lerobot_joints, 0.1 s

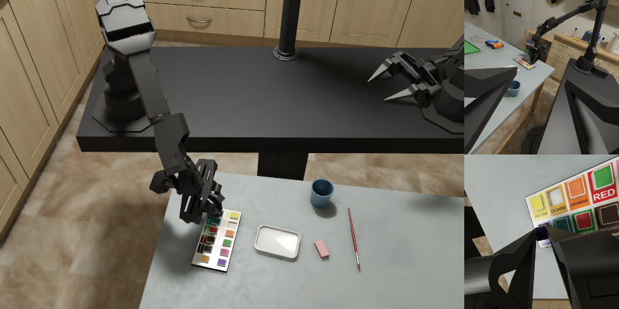R joints 26 25 103 29 53 115, 407 -214 833, -14 36 -92, 94 -25 -24, 15. L joints 50 -30 151 131 25 41, 232 161 1048, 34 -91 -23, -94 -35 0, 66. Camera 1009 -176 1709, -66 0 -75, 0 100 0
{"right_j1.pos": 26.0, "right_j2.pos": 25.1, "right_j3.pos": 103.2, "right_j4.pos": 28.7, "right_j5.pos": 53.1, "right_j6.pos": 115.3, "right_grip.pos": 23, "left_j1.pos": 50.3, "left_j2.pos": -29.5, "left_j3.pos": 150.7, "left_j4.pos": 131.3, "left_j5.pos": 25.1, "left_j6.pos": 41.1, "left_grip.pos": 100}

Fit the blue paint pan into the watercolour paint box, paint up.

{"right_j1.pos": 26.1, "right_j2.pos": 25.6, "right_j3.pos": 102.8, "right_j4.pos": 28.8, "right_j5.pos": 53.1, "right_j6.pos": 115.3, "right_grip.pos": 18, "left_j1.pos": 50.3, "left_j2.pos": -29.5, "left_j3.pos": 150.7, "left_j4.pos": 131.3, "left_j5.pos": 25.1, "left_j6.pos": 41.1, "left_grip.pos": 100}
